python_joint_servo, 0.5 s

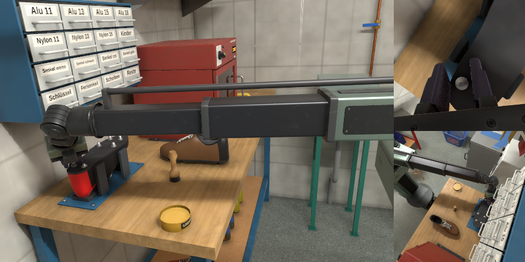R joints -13 235 227 -35 -74 63, 961 106 130, 39 -47 -79, -72 -69 6, 28. Torso joints 705. Base. Camera 339 727 474, 33 -88 -34, -94 -33 -6
arm.servo_j([-0.226, 0.235, 0.227, -0.609, -1.294, 1.105])
arm.gripper.move(0.028)
torso.move(0.705)
base.move(0.000, 0.000, 0.000)

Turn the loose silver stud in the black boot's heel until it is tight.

arm.servo_j([-0.189, 0.214, 0.207, -0.420, -1.024, 0.622])
